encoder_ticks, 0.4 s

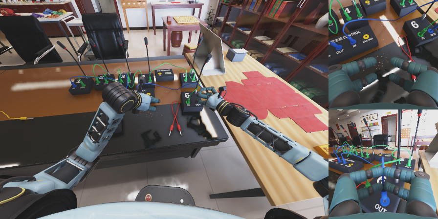R joints 31 58 -49 107 -4 -1 156, 597 -150 120, 79 61 -8, 61 -79 -5, 0, tips 19 -6 109, 19 6 109, -19 8 109, -19 -8 109. L joints 26 19 -28 133 19 -104 117, 482 104 132, 64 -19 -74, -27 -96 0, 24, tips 19 20 109, 19 -20 109, -19 -20 109, -19 20 109. Torso joints 575. Base. Head 4 50. Camera 129 5 510, 64 5 -77, 7 -100 0
2401,2702,1493,3261,2008,2032,3825,0,19,-6,109,19,6,109,-19,8,109,-19,-8,109,2344,2268,1730,3564,2262,867,3375,24,19,20,109,19,-20,109,-19,-20,109,-19,20,109,575,0,0,2048,2094,2617

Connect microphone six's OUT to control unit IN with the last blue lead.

2357,2662,1518,3217,1991,2061,3798,0,19,-1,105,19,-1,103,-19,-1,103,-19,1,103,2346,2267,1730,3558,2262,869,3374,23,19,21,109,19,-20,109,-19,-20,109,-19,20,109,574,0,0,2048,2096,2617
